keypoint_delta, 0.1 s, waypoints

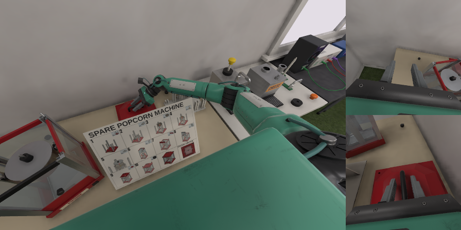R -220 603 498, -77 55 -33, -40 0 92, 36. L -723 229 -49, -33 58 75, 91 0 41, 40. Base. Head -24 54. Camera 678, 0 81 59, 100 0 0

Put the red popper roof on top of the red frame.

R501500499484499535513500469 L499500500502500499502500500 B500500500 E503500
